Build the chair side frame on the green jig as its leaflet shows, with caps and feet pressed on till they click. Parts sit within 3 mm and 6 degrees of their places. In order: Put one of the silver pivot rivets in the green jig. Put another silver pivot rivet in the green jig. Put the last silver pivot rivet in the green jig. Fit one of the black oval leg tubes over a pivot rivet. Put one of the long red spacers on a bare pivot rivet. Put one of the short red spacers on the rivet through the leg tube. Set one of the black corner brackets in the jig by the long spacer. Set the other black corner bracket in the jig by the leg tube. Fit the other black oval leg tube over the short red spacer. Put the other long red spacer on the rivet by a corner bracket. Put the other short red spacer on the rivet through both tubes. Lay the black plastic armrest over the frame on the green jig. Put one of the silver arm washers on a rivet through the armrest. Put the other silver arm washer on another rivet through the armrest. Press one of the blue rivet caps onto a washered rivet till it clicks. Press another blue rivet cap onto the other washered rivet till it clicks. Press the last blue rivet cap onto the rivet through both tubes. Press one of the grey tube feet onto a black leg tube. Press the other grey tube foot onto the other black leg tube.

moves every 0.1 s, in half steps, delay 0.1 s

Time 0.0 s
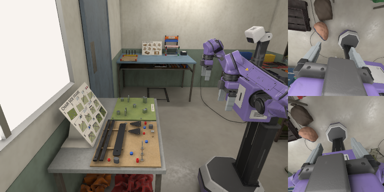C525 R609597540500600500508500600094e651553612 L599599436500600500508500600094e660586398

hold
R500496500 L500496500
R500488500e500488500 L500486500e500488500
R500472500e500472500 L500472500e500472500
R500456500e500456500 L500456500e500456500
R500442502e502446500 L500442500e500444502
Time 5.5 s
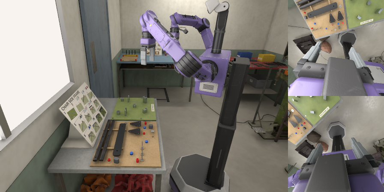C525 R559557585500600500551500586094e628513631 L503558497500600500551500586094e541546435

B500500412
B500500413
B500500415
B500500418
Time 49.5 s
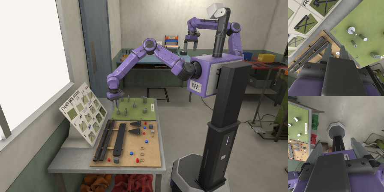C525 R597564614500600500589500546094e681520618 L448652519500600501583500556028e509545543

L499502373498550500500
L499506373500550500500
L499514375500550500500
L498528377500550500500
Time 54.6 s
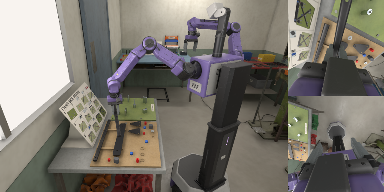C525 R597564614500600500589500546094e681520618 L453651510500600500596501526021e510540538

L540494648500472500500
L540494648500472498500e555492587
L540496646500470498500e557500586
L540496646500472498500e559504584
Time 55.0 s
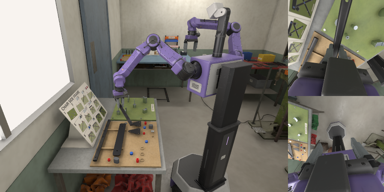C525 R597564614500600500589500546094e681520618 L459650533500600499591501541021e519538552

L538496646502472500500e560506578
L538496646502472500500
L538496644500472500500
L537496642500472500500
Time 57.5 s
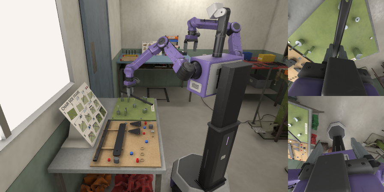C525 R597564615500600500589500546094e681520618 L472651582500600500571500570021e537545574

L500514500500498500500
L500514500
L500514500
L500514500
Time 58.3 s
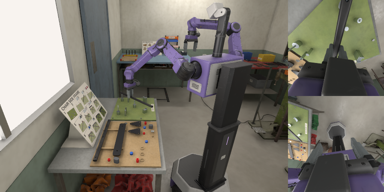C525 R597564615500600500589500546094e681520618 L472656582500600500571500571021e536547575

L500516500
L500514500
L502514500
L502514500
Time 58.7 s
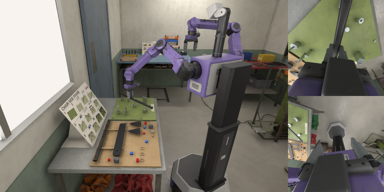C525 R597564615500600500589500546094e681520618 L472659582500600500571500571021e535549575

L502514500
L500514500
L500514500
L500514498
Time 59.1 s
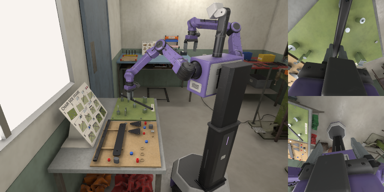C525 R597564615500600500589500546094e681520618 L472661582500600500571500571021e534550575

L500514498
L500514498
L502514500
L502514500
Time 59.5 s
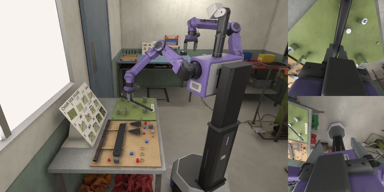C525 R597564615500600500589500546094e681520618 L472664582500600500571500571021e533551575

L502514500
L500514500
L500512500
L500512500
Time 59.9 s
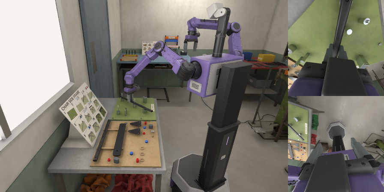C525 R597564615500600500589500546094e681520618 L472666582500600500571500570021e532553575

hold
hold
L502502500500500500500
hold
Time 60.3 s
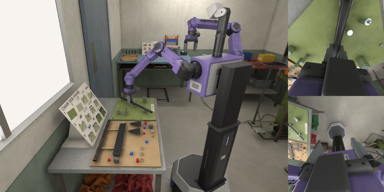C525 R597564614500600500589500546094e681520618 L472667582500600500571500570021e531554575

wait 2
L502504500500500500510
hold
L500502500
hold
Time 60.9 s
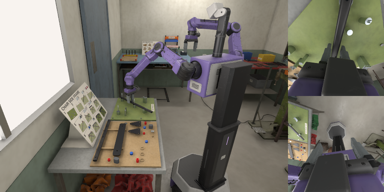C525 R597564615500600500589500546094e681520618 L472668582500600500571500570031e531554576

L500496500e505502503
L500484500e510494502
L502468498500496500500e516482502
L503438491500484502500e526460496
L509416478500472502497e535442491
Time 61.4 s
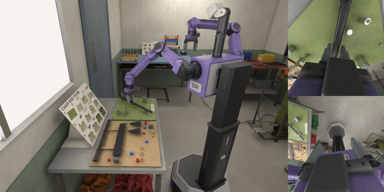C525 R597564615500600500589500546094e681520618 L472665582500600500571500571031e534552576

L521410452500460500500e540432484
L533424426500454500500e539432480
L544456400500450498500e529444477
L548484388500448498500e515456478
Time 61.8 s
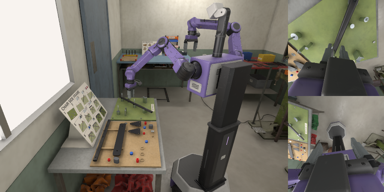C525 R597564615500600500589500546094e681520618 L475652574499600500555500584028e540541573

L551510379500448498500e500468476
L551522379500448498500e488476475
L553528379500448500500e478482473
L553528381500450500500
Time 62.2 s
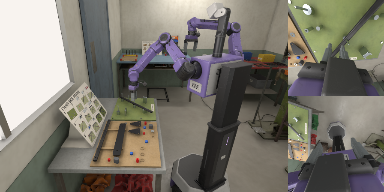C525 R597564614500600500589500546094e681520618 L483653556500600500529500596028e539536569

L553530381498450500500
L553530381498450500500
L553532381498448498500e446494449
L553530379500448500500e441496442
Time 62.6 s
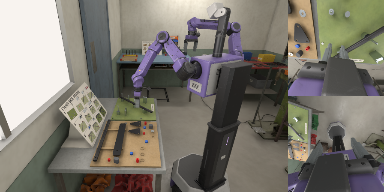C525 R597564615500600500589500546094e681520618 L491658537499600500502500600028e532534562

L551530381500450500500
L550530385500452500500
L544530400498458500500
L538528417498464498500
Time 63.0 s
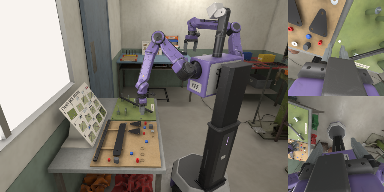C525 R597564615500600500589500546094e681520618 L499662519500600500475499597028e521534551

L527522439498474498500
L520518459500480500500
L511512476e482512485
L506508487500494500500e489510494
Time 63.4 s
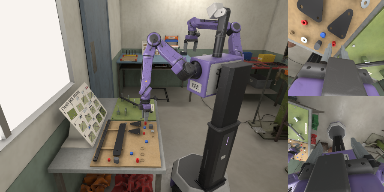C525 R597564614500600500589500546094e681520618 L503666509500600500461500592028e516536544

hold
L500502498
hold
hold
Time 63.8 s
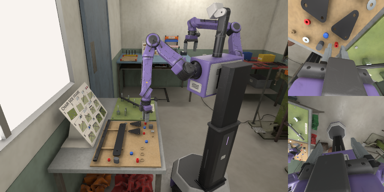C525 R597564614500600500589500546094e681520618 L504667508500600500459500591028e515537544

hold
L500512502
L501522504
L503534504
L502536502
L500528500
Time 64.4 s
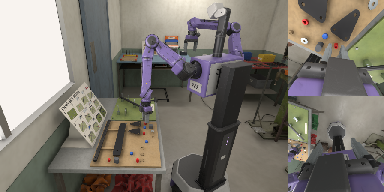C525 R597564615500600500589500546094e681520618 L504670508500600500459500591028e512540542

L500520500
hold
hold
hold
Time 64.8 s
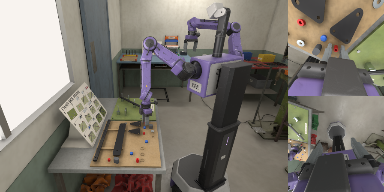C525 R597564614500600500589500546094e681520618 L504674508500600500459500591028e510542541

L500500500500498502472
hold
hold
L500500500500500500500
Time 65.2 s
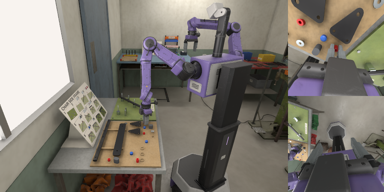C525 R597564614500600500589500546094e681520618 L504674508500600500458500591014e510542541

L500498500
L498486502
L493470505
L469452521500502500500e539466531
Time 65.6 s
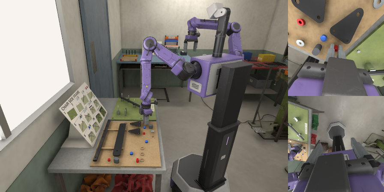C525 R597564614500600500589500546094e681520618 L504673508500600500458500591013e511540542

L443442537500504500500e550470551
L414440557500506500500e553484571
L397444568e548498576
L384448576500506498500e539512569
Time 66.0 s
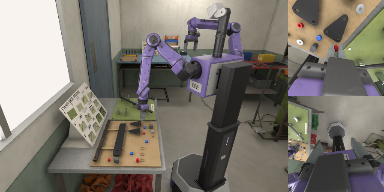C525 R598564614500600500589500546094e681520618 L495664514499600500460500592013e519536551

L380452577e527520557
L378454577500506500500e515526544
L380456577
L382458576500506502500
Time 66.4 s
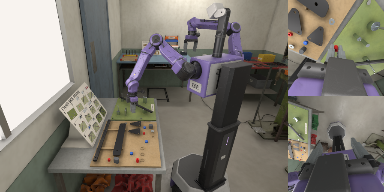C525 R597564615500600500589500546094e681520618 L476657526500600500463500593013e523540559

L388462573
L401468565500504500500
L417476553500504500500e482530505
L439484539
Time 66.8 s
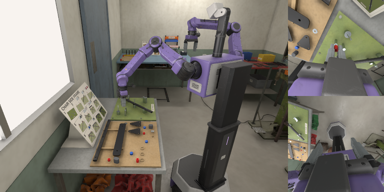C525 R597564615500600500589500546094e681520618 L459651537500600499465501594013e520545561

L456492529
L474498518
hold
L494502503
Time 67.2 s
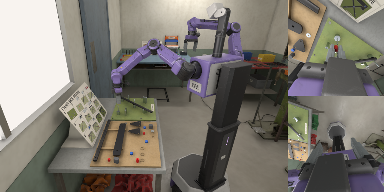C525 R597564615500600500589500546094e681520618 L451649542500600499466501594013e519547561

hold
hold
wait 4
L500502500
L500506502
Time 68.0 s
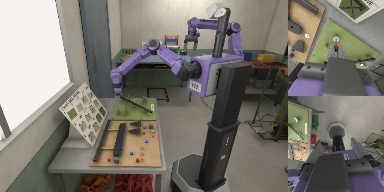C525 R597564614500600500589500546094e681520618 L451650542500600500466500594013e518548561

L500512502
L502514502
L502516500
L500514500
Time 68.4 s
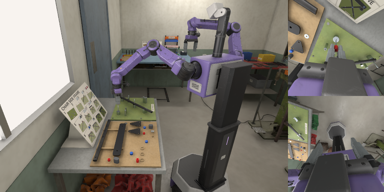C525 R597564615500600500589500546094e681520618 L451652542500600500466500594013e518549561

L500514500
L500514500
L500516500
L500516500
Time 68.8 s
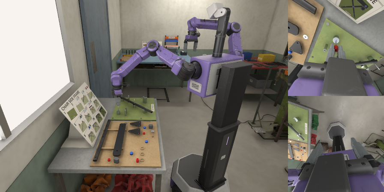C525 R597564614500600500589500546094e681520618 L451654542500600500466500594013e517550561

L500516500
L500516500
L500516500
L500514500
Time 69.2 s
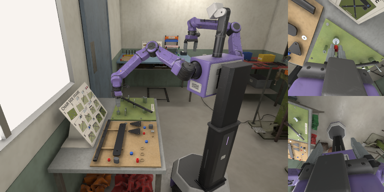C525 R597564614500600500589500546094e681520618 L451657542500600500466500594013e516551561

L500514500
L500514500
L500516500
L502516500
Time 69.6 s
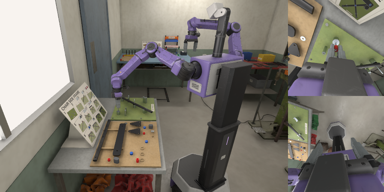C525 R597564614500600500589500546094e681520618 L451659542500600500466500594013e515553560

L502516500
L502516500
L500516500
L500514500
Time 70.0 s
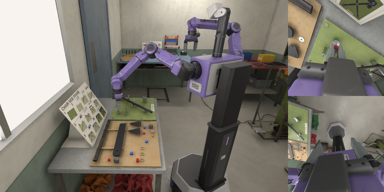C525 R597564614500600500589500546094e681520618 L451662542500600500466500594013e514554560

L500514500e497514505
L500514500
L500516500
L500514500
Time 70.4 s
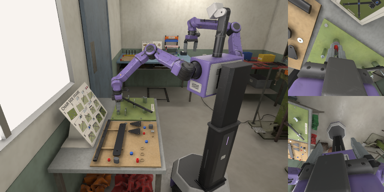C525 R597564614500600500589500546094e681520618 L451664542500600500466500594013e514556561

L500514500
L500512500
L500510500
hold
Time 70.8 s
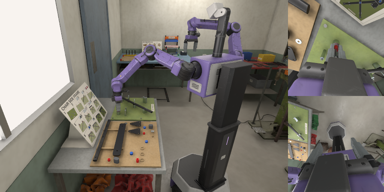C525 R597564614500600500589500546094e681520618 L451666542500600500466500594013e513557561

hold
L502502500500500500513
hold
L500500500
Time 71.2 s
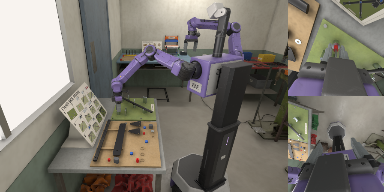C525 R597564614500600500589500546094e681520618 L451667542500600500466500594026e513558561

hold
L500496500
L500484500
L500468500
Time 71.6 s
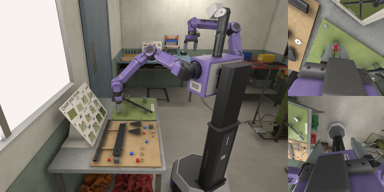C525 R597564614500600500589500546094e681520618 L451666542500600500466500594026e513557561

L500446500
L504428497
L514420484500502500500e528448500
L529424465500504500503e530444496
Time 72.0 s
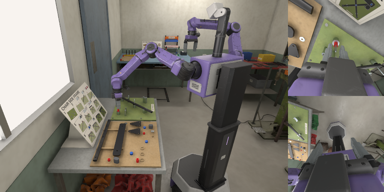C525 R597564615500600500589500546094e681520618 L451656542500600500467500594026e516551560

L549450436500506500500e527446490
L570480413500508500500e517450479
L583508395500508498500e504460471
L588526388500508498500e494468462
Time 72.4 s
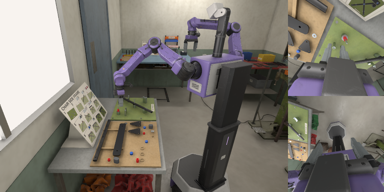C525 R597564615500600500589500546094e681520618 L461651530499600500470500595029e520542558

L590534387500508498500e485476454
L590536387500510500500e478480447
L590536387500510500500
L590536387500510500500
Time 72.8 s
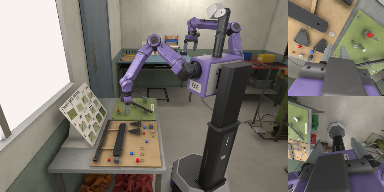C525 R597564615500600500589500546094e681520618 L475656513499600501475499597029e517539550

L592538387500508498500
L591538389498508498500e467498414
L589538392498508498500e467504412
L584536397498508500500e469510412
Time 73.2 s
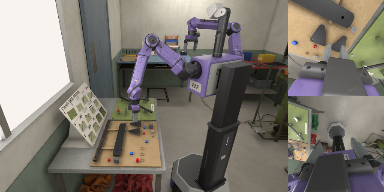C525 R597564614500600500589500546094e681520618 L489662495500600501479499598029e511537536

L574534412498508500500
L560530428
L543524449500506500500
L529518463
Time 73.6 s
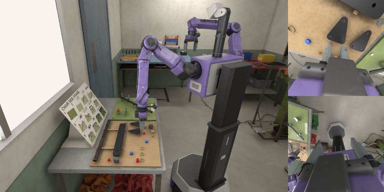C525 R597564614500600500589500546094e681520618 L499667482500600500483500599029e507539524

L517514479
hold
hold
L500502500
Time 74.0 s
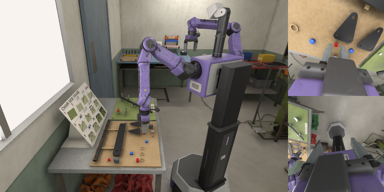C525 R597564614500600500589500546094e681520618 L501669480500600501484499599029e506541520

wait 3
L500508500
L500518502498500500500
L500526502
L500528502
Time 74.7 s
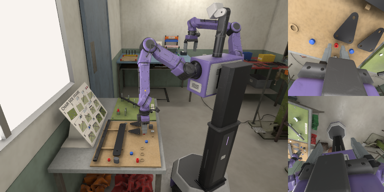C525 R597564614500600500589500546094e681520618 L501671480500600500484500599029e506542519

L500522500
L500514502
L500508502
hold
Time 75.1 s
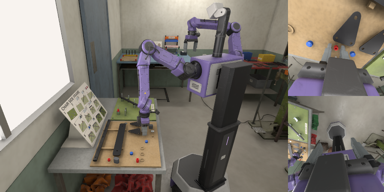C525 R597564614500600500589500546094e681520618 L501674480500600500484500599029e505544517

hold
L500500500500500500470
hold
hold
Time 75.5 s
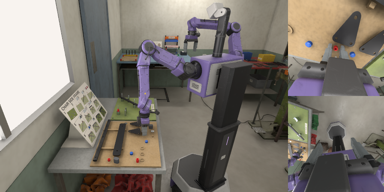C525 R597564615500600500589500546094e681520618 L501674480500600500484500599013e505544517

hold
L500498498
L500488500
L499474508
L493458533
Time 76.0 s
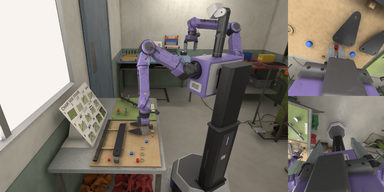C525 R597564614500600500589500546094e681520618 L501674480500600500484500599013e505543518

L487450565
L478450598
L476454621e548462604
L473462633e553470611
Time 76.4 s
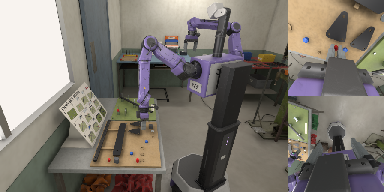C525 R597564614500600500589500546094e681520618 L499666490499600499484501599013e511536530

L472468638e557478613
L472470640e564486606
L472472640e568490601
L472472638e571496597
